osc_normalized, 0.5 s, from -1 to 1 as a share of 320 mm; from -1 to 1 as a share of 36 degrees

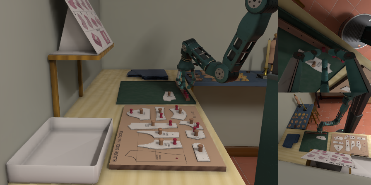R 531 11 66, -1 0 -100, -91 42 1, 26, tips 0 -21 152, 18 11 152, -18 10 153. Base. Camera -716 971 455, 85 -46 -27, -47 -88 0

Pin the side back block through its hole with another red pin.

[0.007, -0.009, -0.031, 0.001, -0.003, -0.014, 0.67, 0.000, 0.004, 0.000, -0.008, -0.004, 0.000, 0.004, -0.005, 0.000, 0.000, 0.000, 0.000]
